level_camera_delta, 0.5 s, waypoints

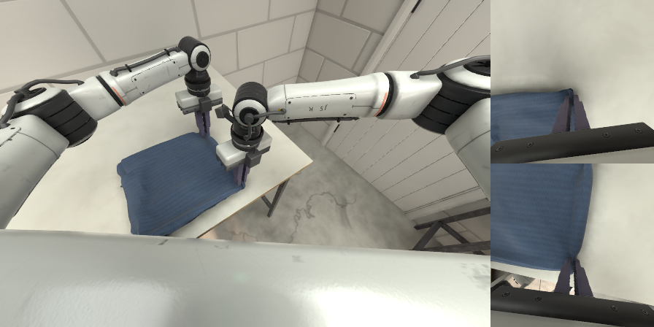R -16 447 230, -10 99 -7, 82 12 56, 9. L -150 448 421, -10 99 -7, 82 12 56, 9. Base. Head 3 57. Camera 469, 0 84 54, 100 0 0

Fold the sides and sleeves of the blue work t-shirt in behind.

R498492498501500498495 L497494499501500498498 B500500500 E501500
